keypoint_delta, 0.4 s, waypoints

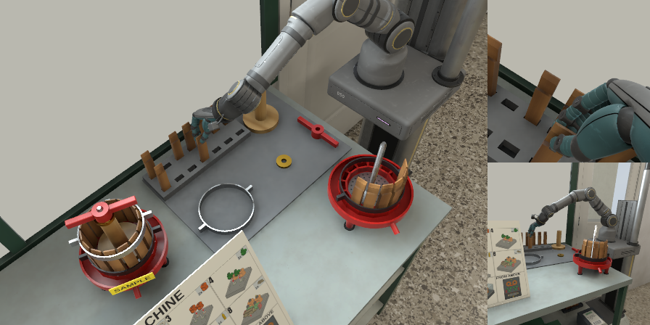R -170 907 758, -25 94 -24, -69 0 72, 3, tips 12 32 105, 20 47 106, 5 47 105. Base. Camera 1024, -5 80 59, 100 6 0

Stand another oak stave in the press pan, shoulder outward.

R500494500497500503503500496t502513495i499495498m500495498 B500500500
